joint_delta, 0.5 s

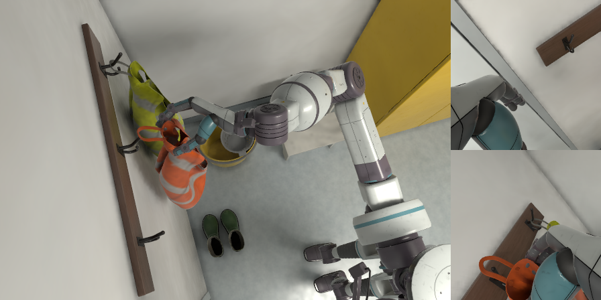R joints 6 111 52 99 66 -71 128, 646 -550 1758, 93 24 -27, 24 -97 -5, 62, tips 21 13 153, 30 96 154, 5 95 155. L joints 162 11 -78 62 -79 113 -124, 502 -70 1820, 0 0 -100, -100 0 0, 119, tips 21 14 152, 30 -130 154, 6 -130 154. Torso joints 531. Camera 581 -220 2662, -6 -27 -96, -96 28 -2

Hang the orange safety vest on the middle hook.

R499499499499499501500485t504539492i500476495m501486497
